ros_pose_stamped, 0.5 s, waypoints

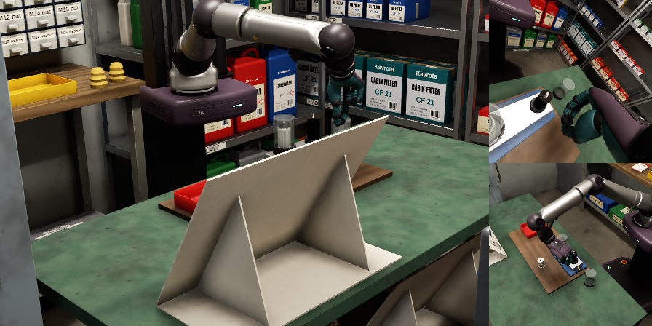R 606 104 131, -1 0 -100, -64 77 0, 18, tips 15 30 125, 24 62 126, 6 63 125, -10 43 56, -22 42 50. Base. Camera 1926 -962 629, -81 49 -34, 53 85 -3
pose: {position: {x: 0.6057, y: 0.1037, z: 0.1310}, orientation: {x: 0.338, y: -0.941, z: 0.000, w: 0.005}}
gripper: {position: 0.0180}
thumb: {thumb_x: 0.0146, thumb_y: 0.0296, thumb_z: 0.1246}
index: {index_x: 0.0245, index_y: 0.0619, index_z: 0.1262}
middle: {middle_x: 0.0062, middle_y: 0.0632, middle_z: 0.1251}
ring: {ring_x: -0.0104, ring_y: 0.0428, ring_z: 0.0561}
little: {little_x: -0.0221, little_y: 0.0420, little_z: 0.0504}
base: {forward: 0.0000, left: 0.0000, turn_left: 0.000}

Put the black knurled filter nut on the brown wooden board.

pose: {position: {x: 0.6505, y: 0.1229, z: 0.0310}, orientation: {x: 0.235, y: -0.972, z: -0.002, w: 0.000}}
gripper: {position: 0.0038}
thumb: {thumb_x: 0.0174, thumb_y: 0.0451, thumb_z: 0.1205}
index: {index_x: 0.0225, index_y: 0.0524, index_z: 0.1232}
middle: {middle_x: 0.0059, middle_y: 0.0562, middle_z: 0.1230}
ring: {ring_x: -0.0097, ring_y: 0.0422, ring_z: 0.0560}
little: {little_x: -0.0216, little_y: 0.0416, little_z: 0.0508}
base: {forward: 0.0001, left: -0.0002, turn_left: 0.000}
